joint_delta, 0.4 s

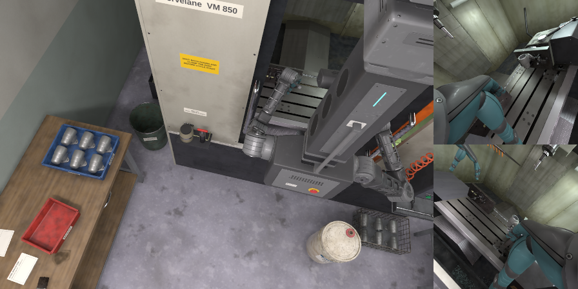R joints -5 57 9 137 53 -81 23, 429 -311 415, 0 1 -100, 98 21 0, 96, tips 15 -12 123, 21 106 124, 4 106 125, -13 107 122. L joints 37 0 -17 91 17 -89 -4, 628 71 392, 1 -2 -100, -89 46 -1, 96, tips 15 12 123, 21 -106 124, 4 -106 125, -13 -107 122. Torso joints 652. Base. Camera -603 323 1877, 44 7 -90, 24 -97 4

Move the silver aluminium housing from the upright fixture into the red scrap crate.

R470488510501474521497500 L432540442581473554589500
